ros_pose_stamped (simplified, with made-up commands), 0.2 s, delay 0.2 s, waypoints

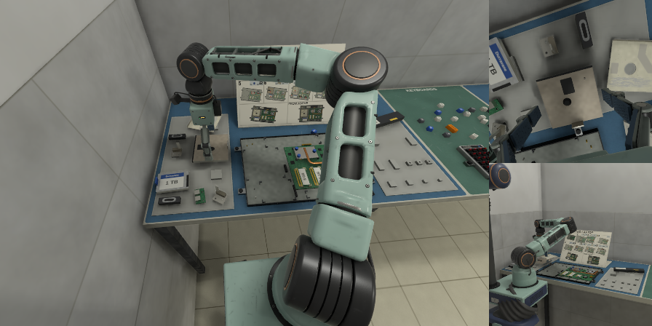R 489 196 890, 0 0 -100, 100 -5 0, 131. Base. Head -6 52. Camera -5 127 1399, 61 -6 -79, -10 -99 0
pose: {position: {x: 0.4893, y: 0.1960, z: 0.8902}, orientation: {x: -0.723, y: -0.691, z: -0.002, w: 0.000}}
gripper: {position: 0.1315}
base: {forward: 0.0000, left: 0.0000, turn_left: 0.000}
head: {pan: -0.104, tilt: 0.908}

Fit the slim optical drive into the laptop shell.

pose: {position: {x: 0.4894, y: 0.1969, z: 0.8723}, orientation: {x: -0.726, y: -0.688, z: 0.003, w: 0.001}}
base: {forward: 0.0000, left: 0.0006, turn_left: 0.000}
head: {pan: -0.096, tilt: 0.901}
